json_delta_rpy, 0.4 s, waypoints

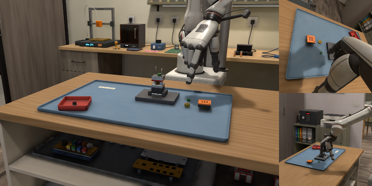R 547 168 89, -11 5 -99, 89 -43 -13, 99, tips 22 -15 175, 22 149 176, 9 62 105, -14 57 93, -30 55 83. Base. Camera 1500 342 312, -87 -40 -30, -42 91 1

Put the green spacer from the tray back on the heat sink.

{"arm": {"position": {"x": 5.5, "y": -1.5, "z": 8.1}, "rotation": {"roll": -0.1, "pitch": -0.5, "yaw": 1.8}, "grip": 0.60, "thumb": {"thumb_x": -1.0, "thumb_y": 15.4, "thumb_z": 1.5}, "index": {"index_x": -1.0, "index_y": -10.0, "index_z": 2.2}, "middle": {"middle_x": 0.0, "middle_y": 0.0, "middle_z": 0.1}, "ring": {"ring_x": 0.0, "ring_y": 0.1, "ring_z": 0.3}, "little": {"little_x": -0.2, "little_y": 0.7, "little_z": 1.2}}, "base": {"forward": 0.0, "left": -0.1, "turn_left": 0.0}}
